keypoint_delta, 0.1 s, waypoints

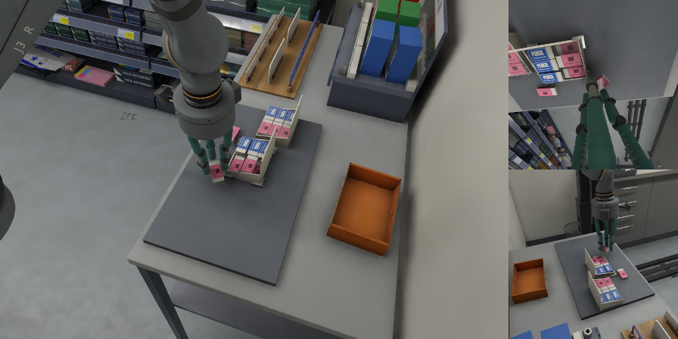R -63 567 469, 3 99 10, 27 9 -96, 29. Camera 1483, 3 78 62, 100 -4 0

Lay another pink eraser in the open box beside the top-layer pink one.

R521498526554495496513498503
